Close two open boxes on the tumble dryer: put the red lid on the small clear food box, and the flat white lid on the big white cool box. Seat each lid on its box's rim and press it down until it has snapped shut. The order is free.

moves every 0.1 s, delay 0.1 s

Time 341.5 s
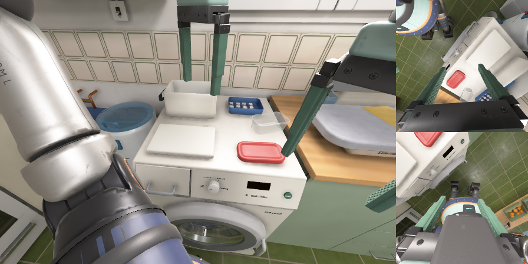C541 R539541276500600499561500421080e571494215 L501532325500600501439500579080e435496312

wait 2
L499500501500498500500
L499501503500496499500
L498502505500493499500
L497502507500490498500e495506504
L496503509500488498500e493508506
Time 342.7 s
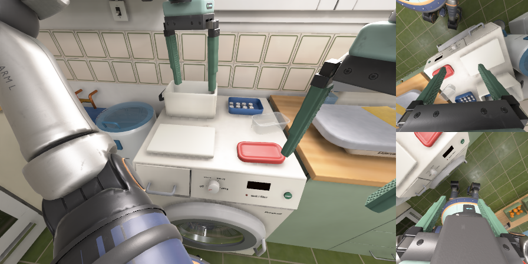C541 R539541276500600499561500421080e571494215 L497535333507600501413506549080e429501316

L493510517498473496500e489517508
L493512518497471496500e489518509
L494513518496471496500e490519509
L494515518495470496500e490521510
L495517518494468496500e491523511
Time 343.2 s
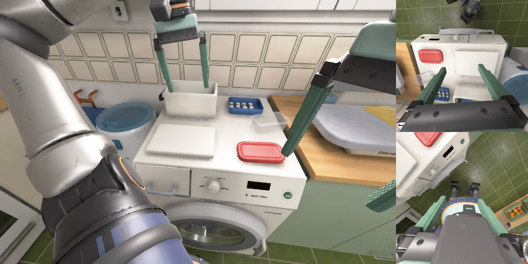C541 R539541276500600499561500421080e571494215 L493541343515599500401515498080e424511321

L497519517494467496500e492524511
L498520517493466496500e493525511
L499521516492466496500e495526511
L501523515491466497500e497527511
L504524514490465497500e499528512
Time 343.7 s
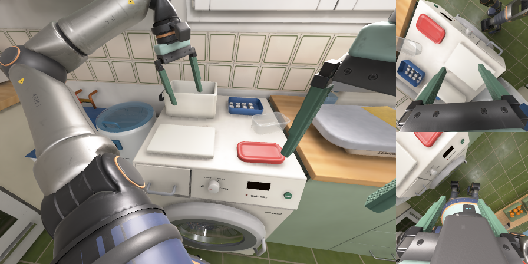C541 R539541276500600499561500421080e572494215 L492552352524597498424517437080e420524327

L507524513490465497500e501528512
L509525511490466498500e504527512
L511526509489467498500e505528511
L514525508489467498500e506530511
L516523506489468498500e509528512
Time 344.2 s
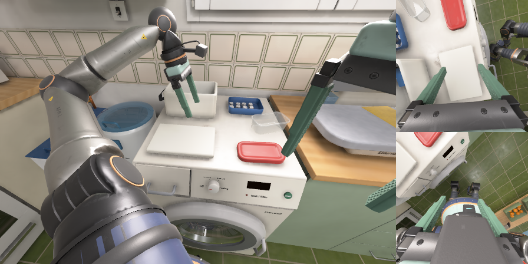C541 R539541276500600499561500421080e571494215 L498567359531595496485501401080e422543335

L518523504488469499500e510527510
L520522503488470499500
L522522501489470499500
L524519499489472499500
L525518497489473499500
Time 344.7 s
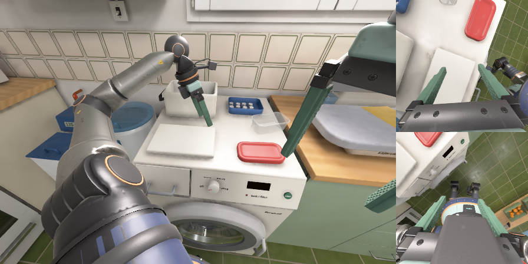C541 R539541276500600499561499421080e571494215 L508579360535593495536481409080e427555339

L525516497489475499500
L525514495490476499500
L525512494491477499500
L525511493491479499500
L524509493491481499500
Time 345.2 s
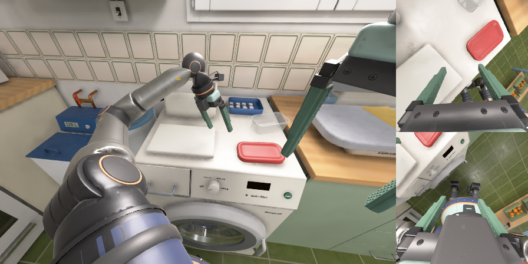C541 R539541276500600499561500421080e571494215 L523587357540591494573464442080e439567343

L522507492492482499500
L521506491493484499500
L520505492494486499500
L518504492494487499500
L516503493494489499500
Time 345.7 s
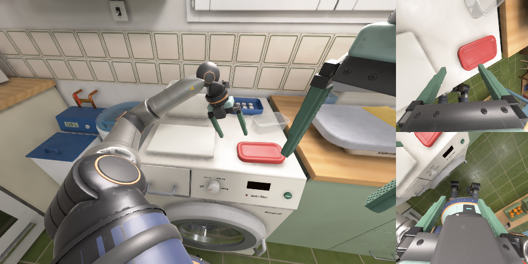C541 R539541276500600499561499421080e571494215 L534591353544590494585457472080e448573345

L514502494495491500500
L512502495496492500500
L509501495497493499500
L506501496498495499500
L505501497499497500500
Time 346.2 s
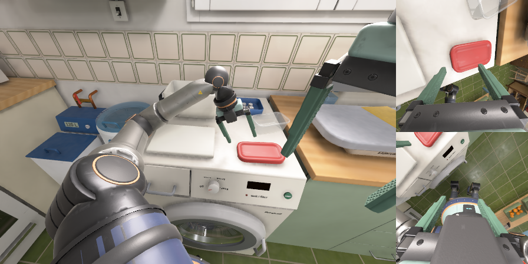C541 R539541276500600499561499421080e571494215 L540591350545589494588454487080e452575345

hold
hold
hold
L500507500500500500460
L500516500500500500460
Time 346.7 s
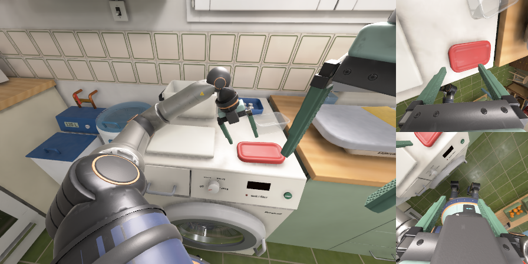C541 R539541276500600499561500421080e571494215 L541592350545589494588454488080e453575345

L499521500500500500460
L499521500500500500460
L500521500
L500519500
L500512500
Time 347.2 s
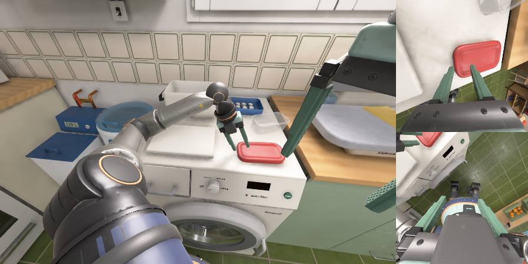C541 R539541276500600499561500421080e571494215 L541604350545589494588455488031e449579343

hold
L500501500
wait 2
L499499503
L498498505
L498498504500499500500
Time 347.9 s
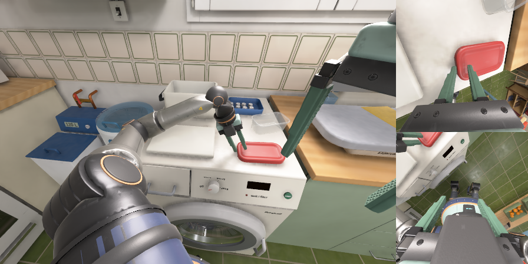C541 R539541276500600499561500421080e571494215 L541605351545589494588455488027e448579343

L499499502
L500499501
hold
hold
hold
L500505500
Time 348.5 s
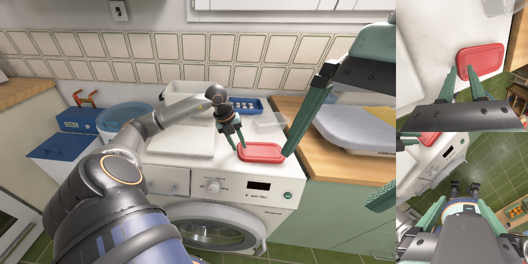C541 R539541276500600499561500421080e571494215 L540604352545589495588455489027e448579343

L500509500
L500510500
L500508500
L500505500
hold
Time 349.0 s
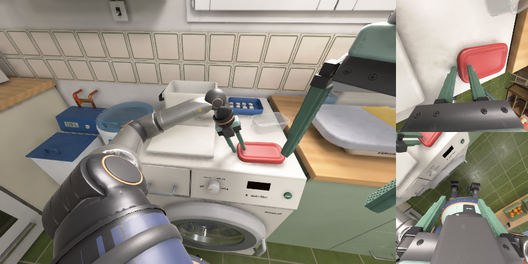C541 R539541276500600499561500421080e572494215 L540607352545589495588454489027e448579342

L500505500500500500493
hold
L501505500500500500493
L502503500500501500493
hold
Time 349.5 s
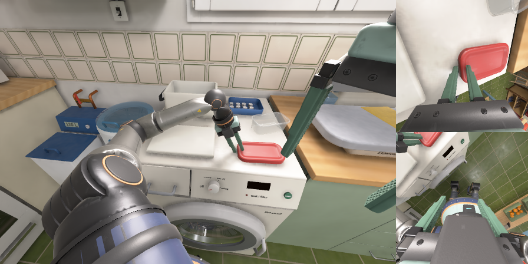C541 R539541276500600499561500421080e572494215 L540608352546589495588454489016e447579342

L501504500500500500494
hold
L501504500500500500494
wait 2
L501496500
L501487500
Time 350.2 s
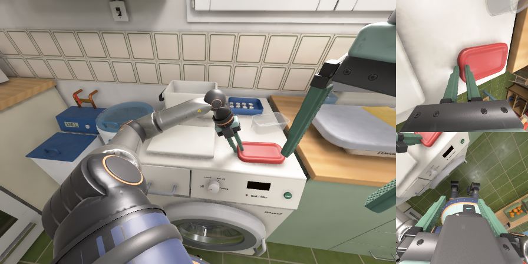C541 R539541276500600499561500421080e572494215 L540608352546589495588454488014e447579342

L501476500
L500468500500500500500
L501467501
L502469503
L506475508501497500500
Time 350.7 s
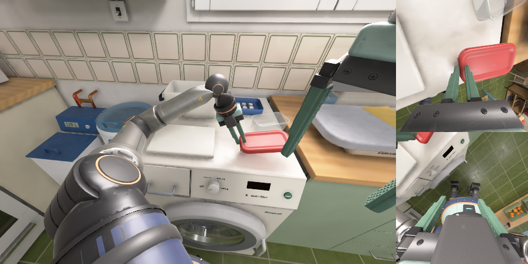C541 R539541276500600499561500421080e571494215 L541593352545589495588454488013e453575345

L511482515502494501500
L517491523504492501500
L522497529506490501500
L523500532506489501500
L524501534506488501500
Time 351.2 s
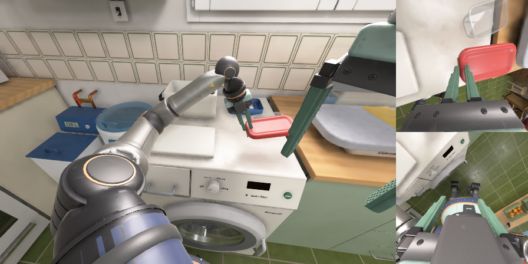C541 R539541276500600499561499421080e571494215 L549587363543590507590457498013e466572347

L524501533506488501500
L523500532506489501500
L519500526505491500500
L514500520504493500500
L507500511503496500500
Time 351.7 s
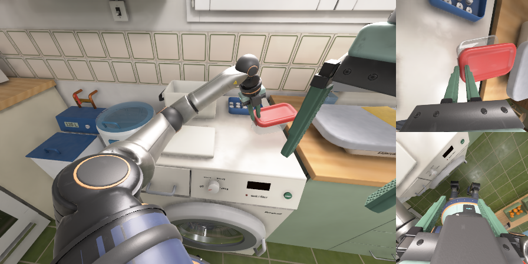C541 R539541276500600499561499421080e571494215 L561587379539589523590458512013e479569347

L502500504
hold
hold
hold
L499503501499499503500
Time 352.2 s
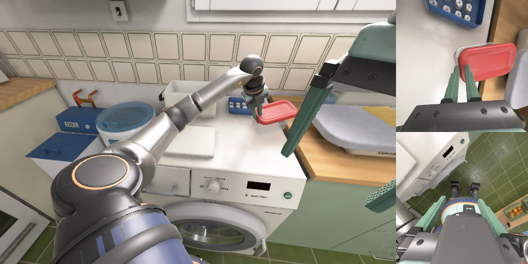C541 R539541276500600499561500421080e571494215 L562587381538589525590458513013e480569347

L498505503498498506500
L499507502499498505500
L499508500
L499509499
L500508500
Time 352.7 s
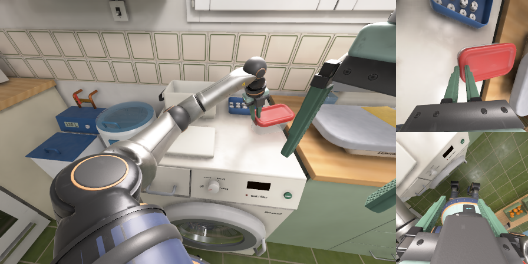C541 R539541276500600499561500421080e572494215 L561590382532592525592464516013e482568346

L502504501
L504501502
L505500502
L505500501499500502500
L504498501499500505500
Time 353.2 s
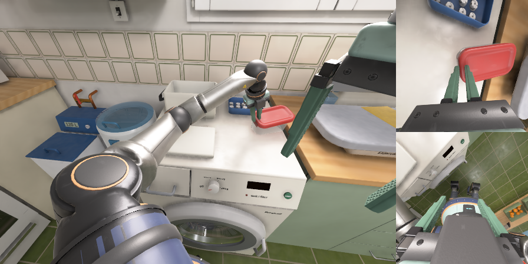C541 R539541276500600499561500421080e571494215 L563592382531592525592464516013e483569346

L502497501500499507500
L500498502500499507500
L499499504500499505500
L499500504500500502500
L500501504499500500500
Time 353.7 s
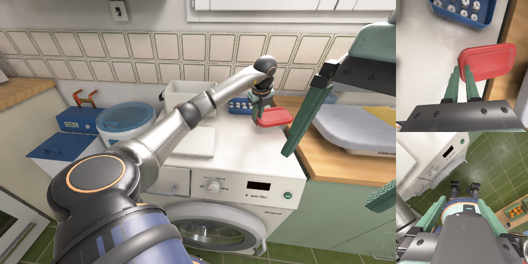C541 R539541276500600499561500421080e571494215 L563591384521595524595475518013e490565345

L500503504496500499500
L500505503493500498500
L499505502492500498500
L499504502492500498500
L500503502493500498500
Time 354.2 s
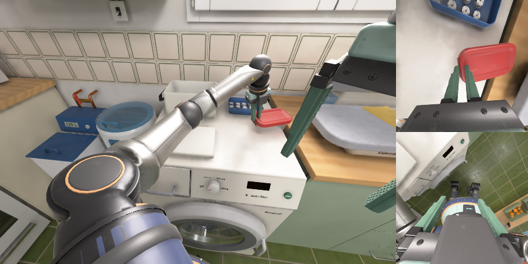C541 R539541276500600499561500421080e571494215 L563594385524596512594474521013e492563344

L500503501494500498500
hold
hold
L500500500500500500514
hold
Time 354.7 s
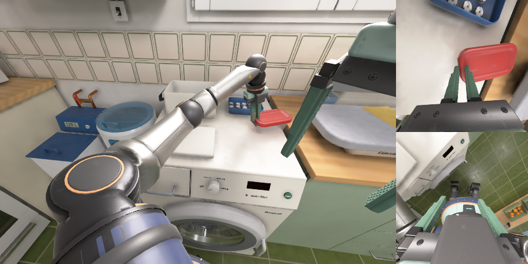C541 R539541276500600499561500421080e572494215 L563594385525596507594474522012e493563344

hold
hold
L500499500
L500491500
L502484501500500500492
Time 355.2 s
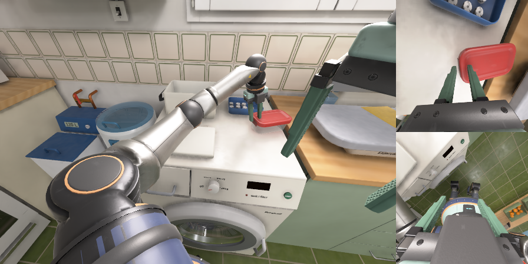C541 R539541276500600499561500421080e572494215 L563594385525596506594474522027e493563344

L512486503501499495500
L522492505502499490500
L528497507503499487493
L532498508504499485500
L533498508504499485496
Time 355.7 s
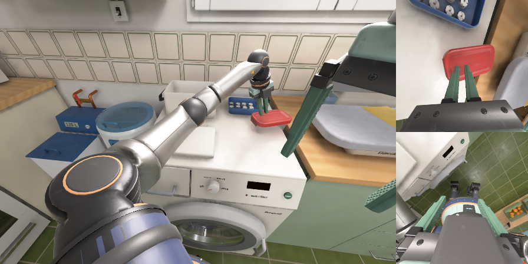C541 R539541276500600499561500421080e572494215 L573588388540591510588459522011e495560343

L530499507503499486500
L519504504502499491497
L507509502
L502507501501500499500
hold
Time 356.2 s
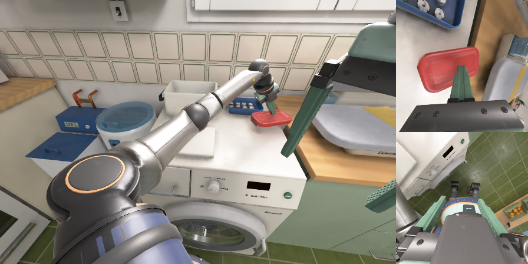C541 R539541276500600499561500421080e572494215 L584590391554583514580444521000e497564342

L500501500
hold
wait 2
L500504500
L500509500
L500511500
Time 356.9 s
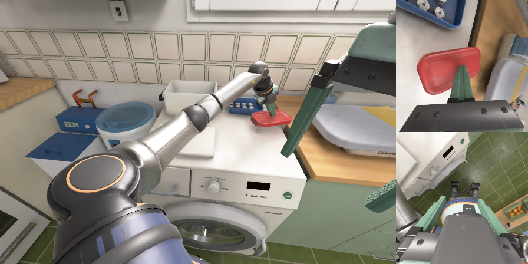C541 R539541276500600499561500421080e572494215 L584592391554583515580444521000e497565342

L500510500
L500514500
L499518500
L499521500
L499524500
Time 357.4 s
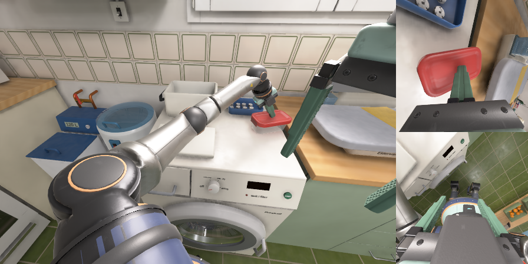C540 R539541276500600500561500421080e572494215 L584593391556581516578441520000e496568343

L500523500
L500523500
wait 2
L500514500
L500504500
L499490500
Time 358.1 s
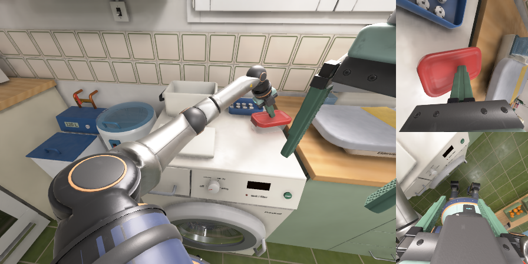C541 R539541276500600499561500421080e572494215 L584593391556581515579442520000e495567343

L494478499499500501507
L480477496501498498500e480506507
L465487494502496496508
L455497494502496495500
L450499492501496495504
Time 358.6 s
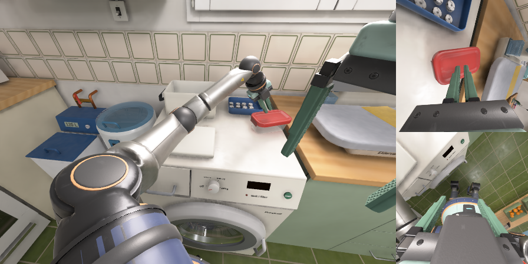C541 R539541276500600499561500421080e571494215 L570585389558579520576439523008e481571346

L450500491501495495500
L449501491502495495504
L450501491502496495500
L452500492502496495505
L463500494501497497500
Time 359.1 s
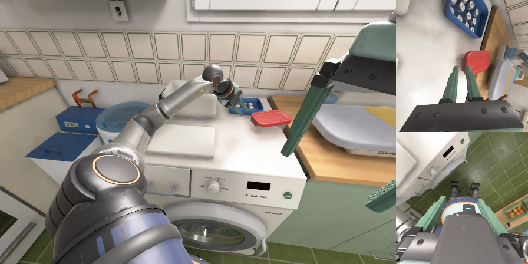C541 R539541276500600499561500421080e571494215 L546585385563573528568431526020e453576345

L478500496500498498500
L484501497500498498500
L483500497
L482500498500498499500
L483501497501498498504e473472490
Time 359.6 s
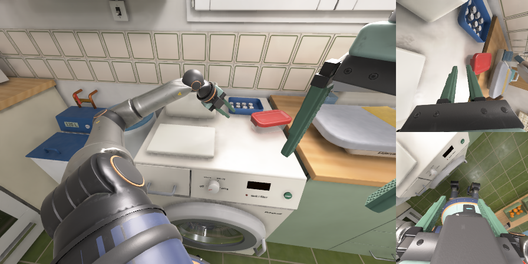C541 R539541276500600499561500421080e572494215 L533585383564570532564428528021e433568340

L486501496e481484491
L488500497500499499500e489504492
L487500498500499499500e492518491
L486500499501499499500e494525490
L486500499501498499500e496526490
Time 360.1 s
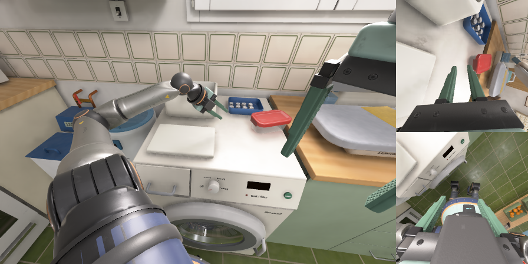C541 R539541276500600499561500421080e572494215 L526585381566567534561426528025e424565336

L486500498501498499500e497523490
L487500498501499499500
L480500497501498498504
L465499495502496496500
L453499493502495495508
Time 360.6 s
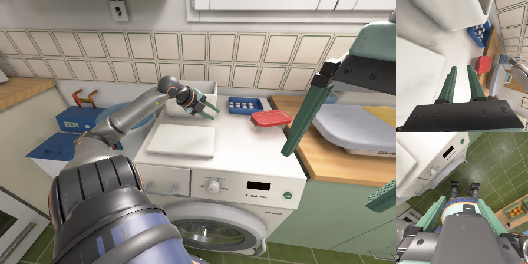C541 R539541276500600499561500421080e571494215 L516585380567564538557423529029e421579329

L450500493502495496500
L451500493502495496504
L450499492503495495500
L449499492503495495504
L451500492502495495500
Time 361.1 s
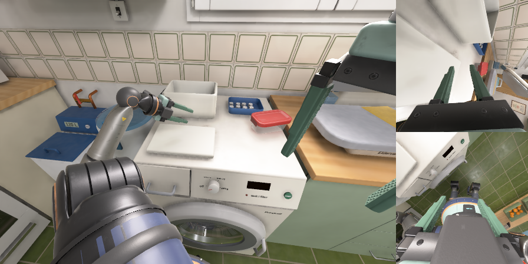C541 R539541276500600499561500421080e572494215 L485584375568555548545416530042e418602302

L458504494502496496500
L468511496502497497500
L480518497501498498500
L490526498
L497524500500500500503
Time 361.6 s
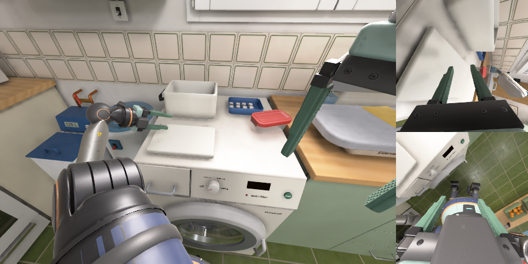C541 R539541276500600499561500421080e572494215 L470590373569550553539413530042e420608289

L500514501
hold
hold
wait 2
L500505500
L501510500
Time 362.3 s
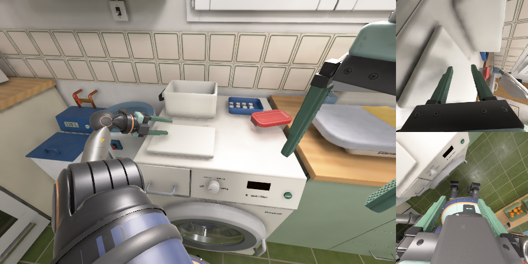C541 R539541276500600499561500421080e571494215 L470596373569550553540413530045e422611285

L501512500
L499510500
L488509501
L476508503499499501500
L471508503
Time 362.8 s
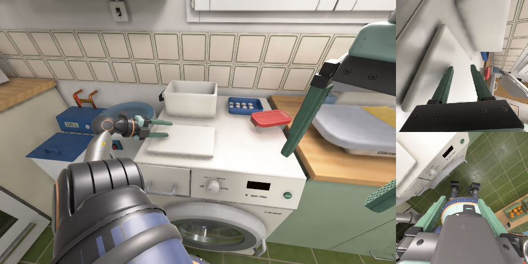C541 R539541276500600499561500421080e571494215 L467599373569548554539412529042e422611283

L471508504
L471508504
L471508504
L480508503
L491507502
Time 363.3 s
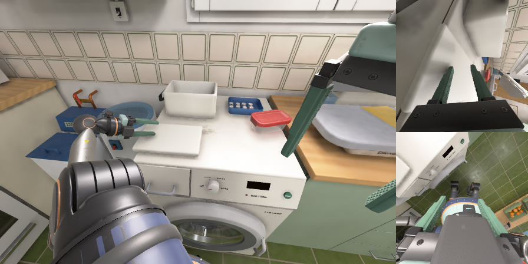C541 R539541276500600499561500421080e571494215 L454599375569548554538412529042e419609283

L495499500
L493491499499499501500
L486489494504500495500
L477493488509500490500
L471497485511500487500
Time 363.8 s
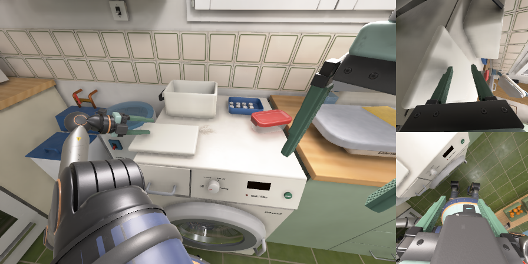C541 R539541276500600499561500421080e571494215 L449596374570545555536411528045e418608282

L470498485511500486500
L469499484511500486500
L470499484510500486500e512508497
L472502486510500487500
L477507488509501489500
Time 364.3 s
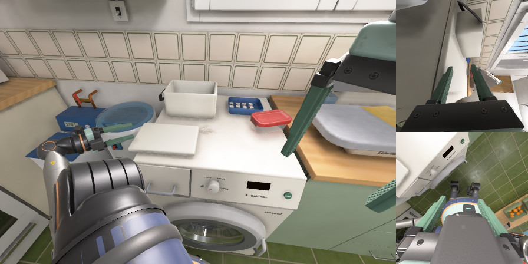C541 R539541276500600499561500421080e571494215 L432595365578513561511401508045e426614275

L486519492
L495529497501500498500
L500528500
L500522500
L500512500
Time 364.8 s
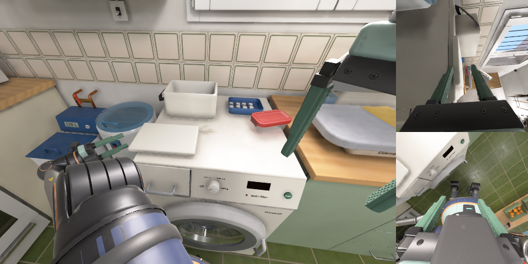C541 R539541276500600499561500421080e571494215 L426605361579499561500400499045e429616275

L500505500
hold
hold
hold
L506500499
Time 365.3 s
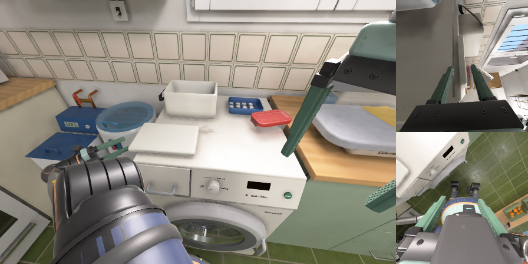C541 R539541276500600499561500421080e571494215 L426608361579500561500400500045e429616275

L512500498500499500500
L515500498
L515500497e513507496
L514500497
L513500497500499500500
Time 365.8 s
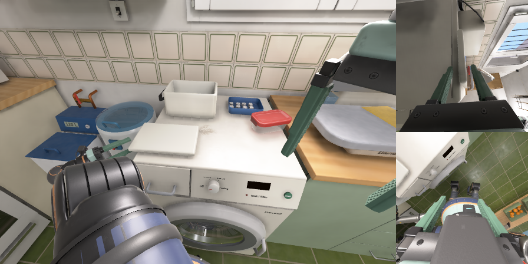C541 R539541276500600499561499421080e571494215 L433608360578500562500400500045e436619272

L508500499
hold
L501500500
L500500500500500500460
L500500500500500500460
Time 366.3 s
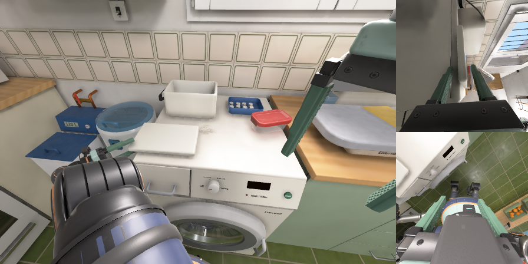C541 R539541276500600499561500421080e571494215 L436608360578500563500400500039e437620271

L500500500500500500461
hold
hold
hold
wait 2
L500489500
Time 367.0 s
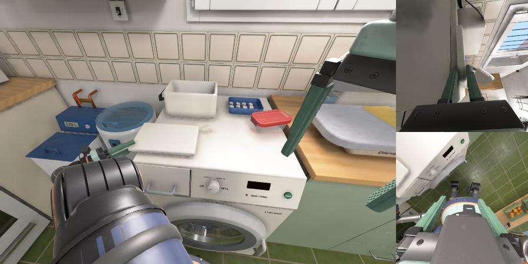C541 R539541276500600499561500421080e571494215 L436608360578500563500400499020e437620271

L500476502
L502464507
L504460511e490495514
L505456515501501499500
L505456516
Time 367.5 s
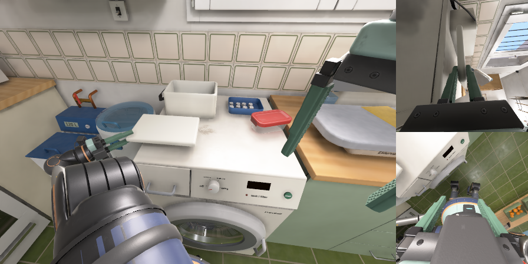C541 R539541276500600499561499421080e571494215 L437592363578501563501400500020e432617276

L505456516
L506458517
L507465520
L508473524
L509483531e495492527
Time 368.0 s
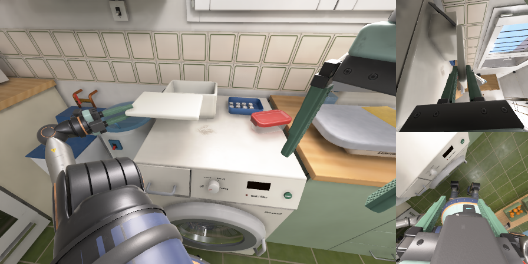C541 R539541276500600499561500421080e571494215 L440572372578501562501400500020e424612285

L511492535e500493528
L512498537
L512501539
L512502539
L512502539500500500500
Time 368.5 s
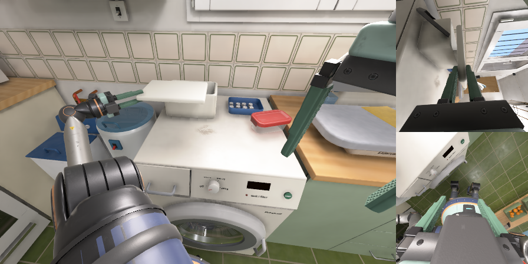C541 R539541276500600499561500421080e572494215 L446567393579500562500400500019e423606302

L512502538
L512502539
L512502540500500499500
L512502538
L510501531
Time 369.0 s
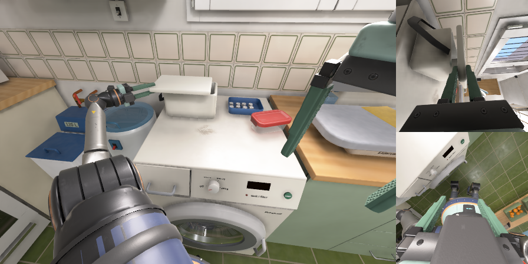C541 R539541276500600499561500421080e572494215 L453568413579500561500400500020e424600314

L507501522
L503501512
L501500504
hold
L500499500
